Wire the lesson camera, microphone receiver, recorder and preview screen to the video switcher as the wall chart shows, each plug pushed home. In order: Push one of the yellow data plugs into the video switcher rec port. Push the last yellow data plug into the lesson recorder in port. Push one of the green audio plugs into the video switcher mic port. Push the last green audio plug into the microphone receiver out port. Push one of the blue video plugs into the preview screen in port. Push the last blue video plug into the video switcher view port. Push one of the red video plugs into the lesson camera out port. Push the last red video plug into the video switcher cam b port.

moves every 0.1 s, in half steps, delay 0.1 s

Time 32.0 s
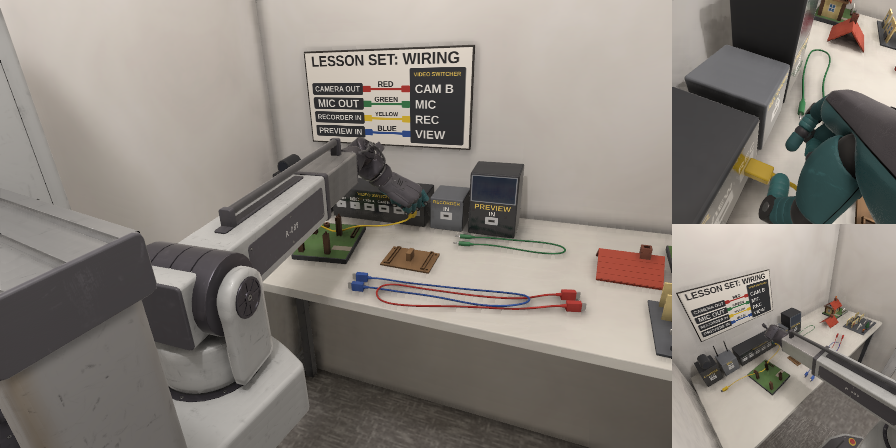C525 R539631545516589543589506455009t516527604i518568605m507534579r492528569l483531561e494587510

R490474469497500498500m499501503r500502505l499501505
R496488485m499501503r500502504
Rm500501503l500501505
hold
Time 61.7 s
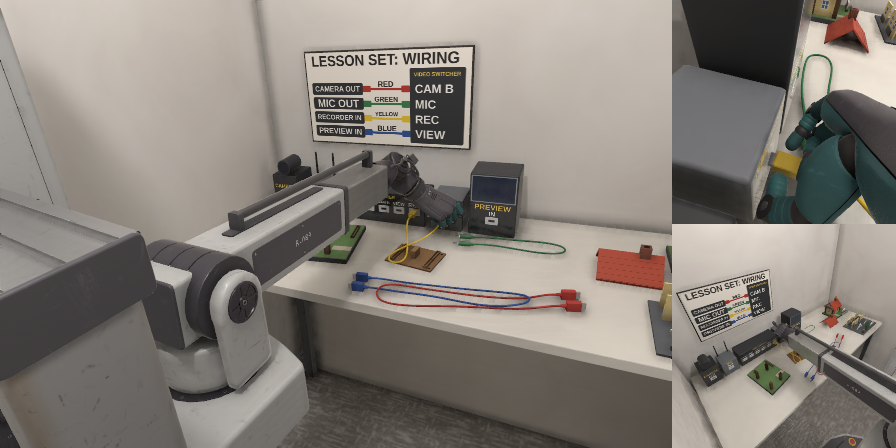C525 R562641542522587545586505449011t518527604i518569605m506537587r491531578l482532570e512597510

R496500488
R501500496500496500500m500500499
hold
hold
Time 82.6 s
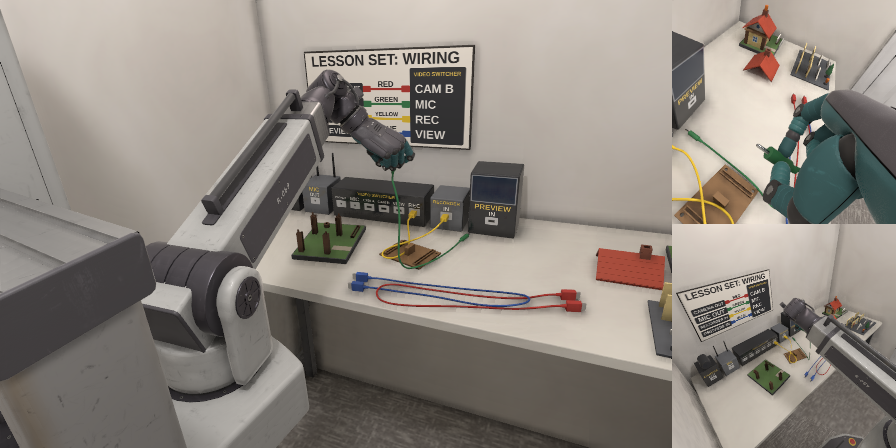C525 R526587501518594529585501447000t519537604i523556604m507533570r492528564l483531556e482550477

R557436440506502494500
R556438442506502494500
R556438442506504494500
R557436440506504494500
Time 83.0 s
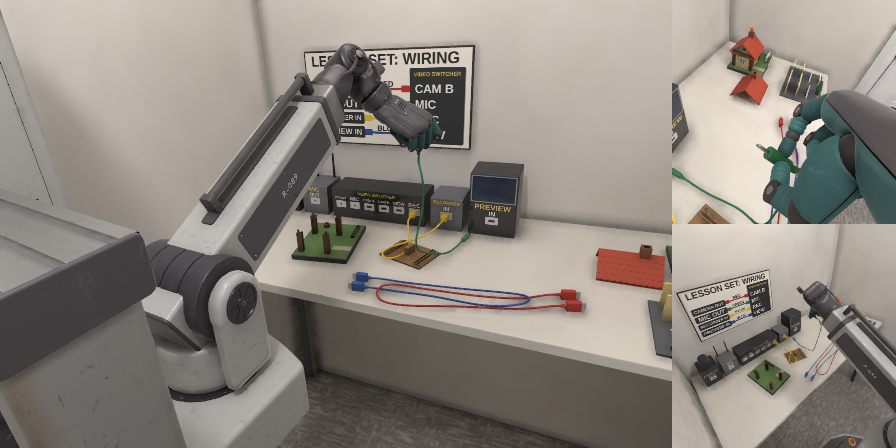C525 R538573488521592534584501446000t519537604i523556604m507533570r492528564l483531556e490540465

R558436443505504496500
R559438445502506497500t503512491i499489493
R554442452501506498500
R548450458498506499500
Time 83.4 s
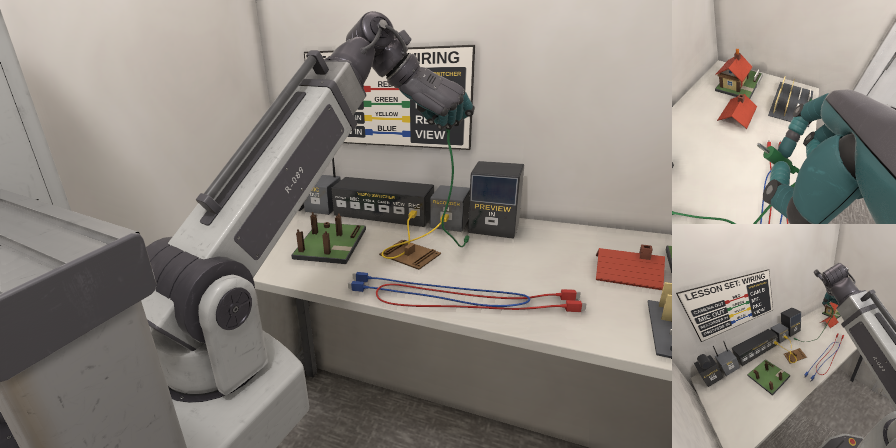C525 R550558475524590537583501444000t519537604i522556604m507533570r492528564l483531556e499529455

R536464469498506499500i501491495
R524478482
R512490493
hold
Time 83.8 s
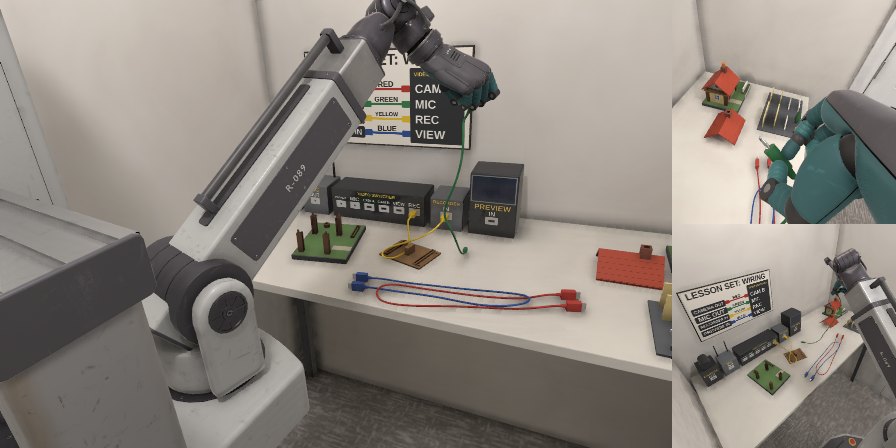C525 R558550468525590535581500441000t522537605i519556603m507533570r492528564l483531556e506522450

Rt500513490
R502500501
hold
hold
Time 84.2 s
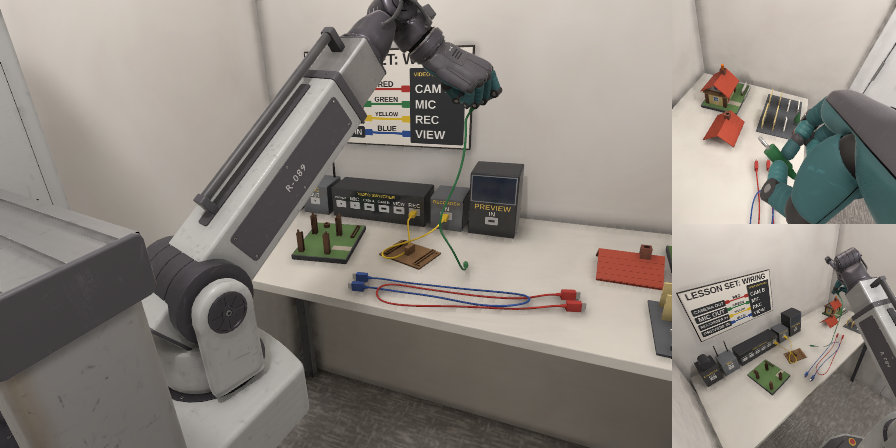C525 R558550468526590535581500441000t521537605i519556604m507533570r492528564l483531556e506521450

R503508514500498500500
R504516529499496502500
R505526549499492502500
R505534568497488501500t499513490
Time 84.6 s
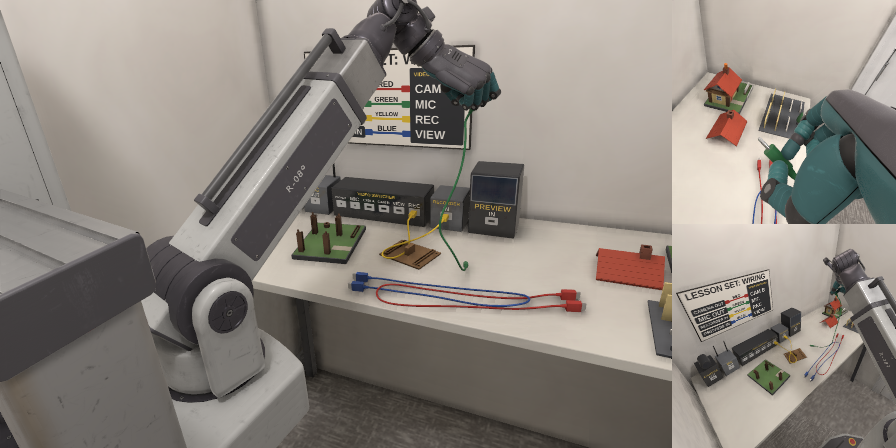C525 R559551470525590535581500442000t521537605i519556604m507533570r492528564l483531556e507523452

R506542584496484502500
R506548591496482502500
R507550594496482502500
R506550595496484502500
